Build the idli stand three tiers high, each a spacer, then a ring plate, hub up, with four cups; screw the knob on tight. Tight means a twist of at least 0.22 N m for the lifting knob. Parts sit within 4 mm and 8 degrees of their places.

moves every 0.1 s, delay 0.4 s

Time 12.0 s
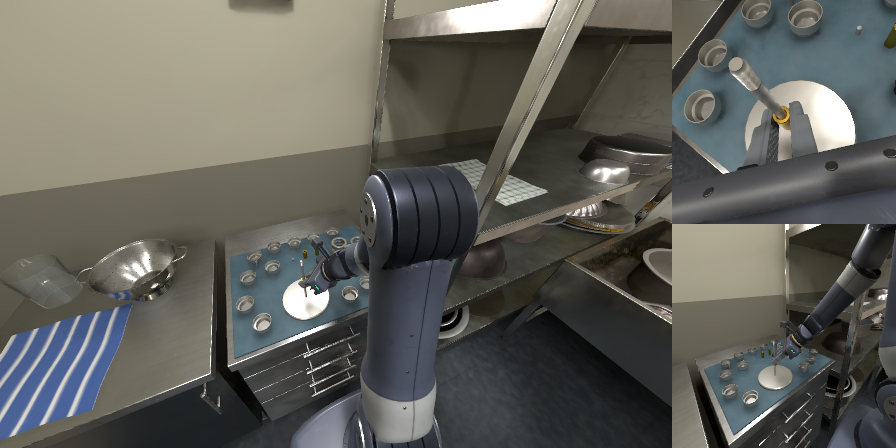C538 R470648363435571527539500592014e516535302

R500504500500500500513
R500501500
hold
hold
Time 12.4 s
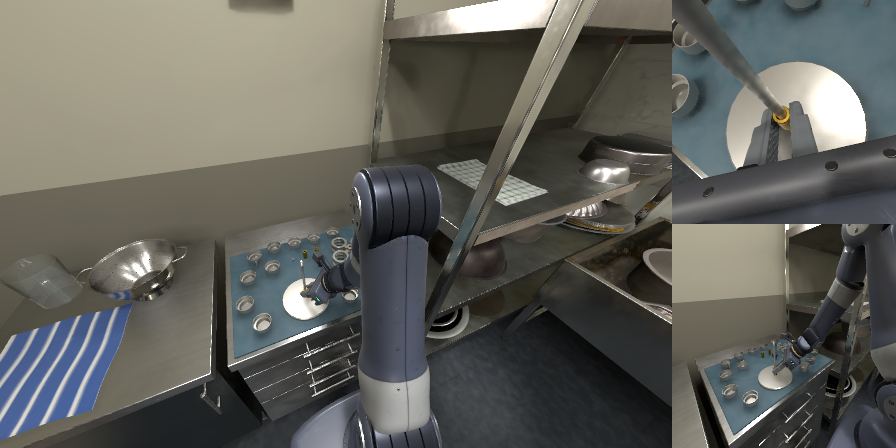C538 R470656362435571527539500592014e515538310

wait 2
R507493497
R515485496
R522479504500502501500
R525478517500504500503
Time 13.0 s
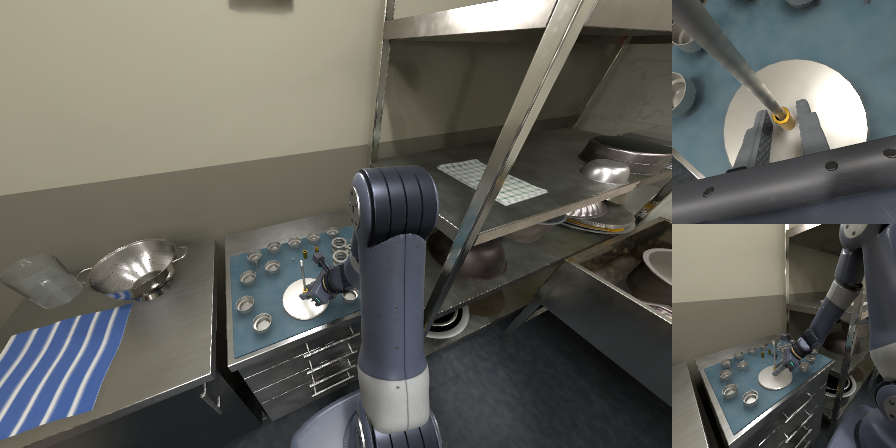C538 R470657363435571527539500592027e514539311

R527480530500505500500
R528484539500506500506
R528488543500507500500
R527490544500508500509
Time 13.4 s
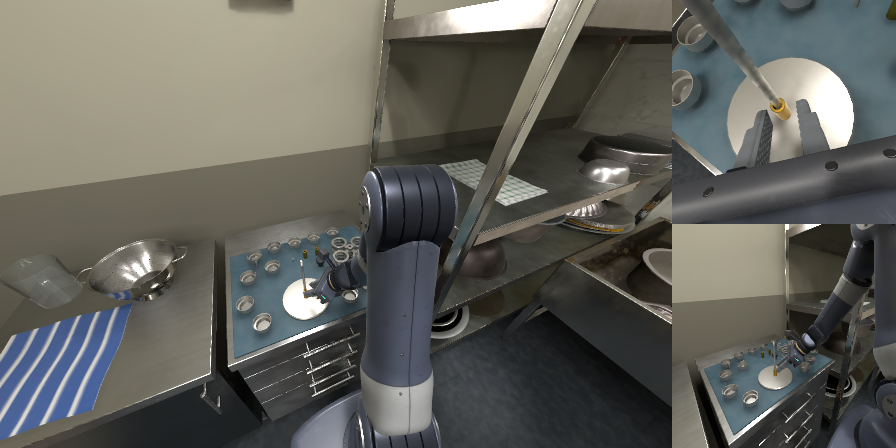C537 R476652363435571528540500592027e518536306

R526492544500509500500
R527493545501509500500
R526495545501508500500
R526498546500508500500
